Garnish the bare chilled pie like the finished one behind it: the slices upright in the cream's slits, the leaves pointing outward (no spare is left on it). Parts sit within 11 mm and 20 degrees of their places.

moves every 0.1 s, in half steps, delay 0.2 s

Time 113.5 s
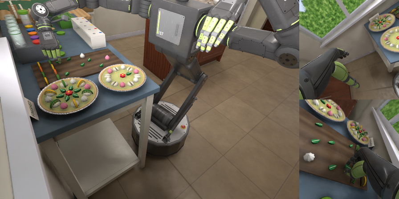C542 R394610431500600498549498413005t515531624i516558626m507544571r490540563l478539557e423555512 L553549375500600500568500573096t515512623i521394624m504394625r487393622l472396602e624550371

R539460486500498500500
R558452480500496500500
R588464472500496500500
R613482463500496500500e505476506
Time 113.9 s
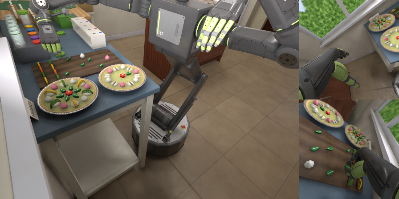C542 R399602429500600498550498413005t515531624i516558626m507544571r491540563l478539557e423550513 L553549375500600500568500573096t515512623i521394624m504394625r487393622l472396602e624550371

R630492455500494500500e505474493
R640498452500494498500e504480478
R644500450500494500500e507476463
R644498452500494500500e509472451
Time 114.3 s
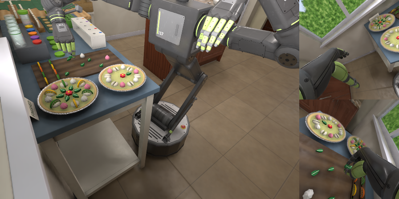C542 R422597421500600498553499415005t515531624i516558626m507544571r491540563l478539557e424545513 L553549375500600500568500573096t515512623i521394624m504394625r487393622l472396602e624550371

R636496455e515468442
R623498458498496498500e518468438
R601508466498496500500e519476442
R580514474498496500500e517484448
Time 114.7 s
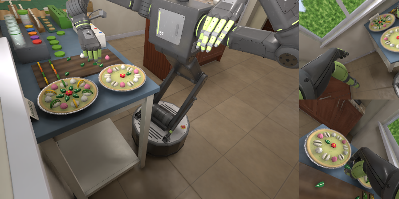C542 R453597409500600499557499418005t515531624i516558626m507544571r491540563l478539557e426539503 L554549375500600500568500573096t515512623i521394624m504394625r487393622l472396602e624550371

R553516485
R529514493
R512508499
hold
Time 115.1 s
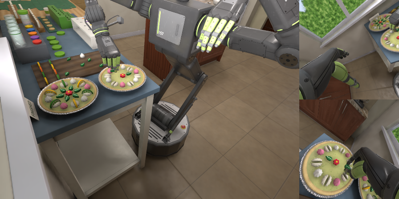C542 R471600403500600498559498419005t515531624i516558626m507544571r491540563l478539557e430534491 L554549374499600500568500573096t515512623i521394624m504394625r487393622l472396602e624550371

R500498502
hold
R500500502
R500510500
R502522500
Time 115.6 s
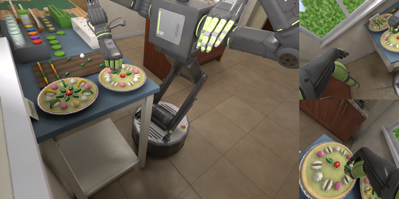C542 R473601402501600498559498419005t515531624i516558626m507544571r491540563l478539557e430535490 L554549375499600500568500573096t515512623i521394624m504394625r487393622l472396602e624550371

R502526502500502500500
R500524502t500503500i500498500m500500499l500500499
R498516502t500501500i500499500m500500499l500500499
R498508502t500499500i500501500m500500501l500500501
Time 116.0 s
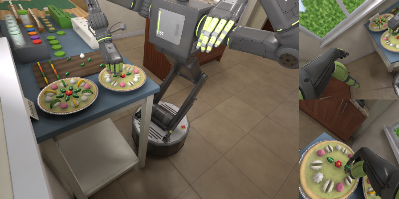C542 R473606401501600498558498419005t515531624i516558626m507544571r491540563l478539557e430536489 L554549374499600500568500573096t515512623i521394624m504394625r487393622l472396602e624550371

R500502504t500497500i500503500m500500501l500500501
Rt500496500i499504500
hold
Rt500499500i499504500m500500501r500500501
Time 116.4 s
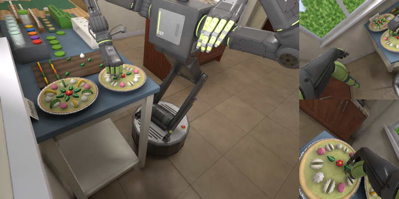C542 R473608402501600498558498419008t515529625i516560626m507544571r490540563l478539558e430538488 L554549374499600500568500573096t515512623i521394624m504394625r487393622l472396602e624550371

Rt500501500m500500502r500500502l501500501
hold
Rm499500502r500500502l501500501
R498498504l500500501
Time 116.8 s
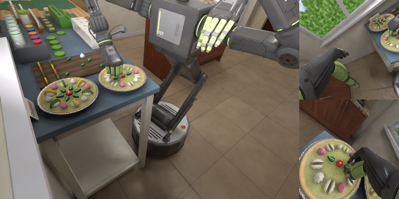C542 R473608402501600498558498419012t515527625i515564626m507544572r491540564l478539558e430538488 L554549374499600500568500573096t515512623i521394624m504394625r487393622l472396602e624550371

hold
hold
hold
R500488502
R500478502e504486504
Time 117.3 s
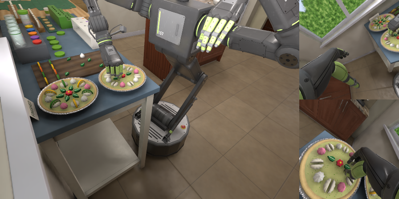C542 R473608402501600498558498419011t515528625i515565626m506544574r491540566l479539559e429538488 L554549374499600500568500573096t515512623i521394624m504394625r487393622l472396602e624550371

R498466502e505482506
R498460504t500498500i500502500e503482510
R494468505500506500500
R486480505500516500500
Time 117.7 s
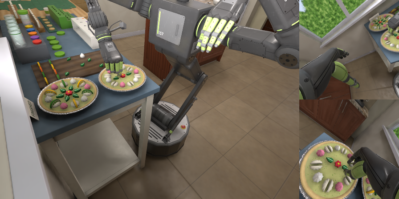C542 R473603402501600498558498419011t515528625i515565626m506544574r491540566l479539559e430535489 L554549374499600500568500573096t515512623i521394624m504394625r487393622l472396602e624550371

R474480504500532500500
R460478506500546500500
R442486508500560500500e521444526
R429494509500572500500e516458525
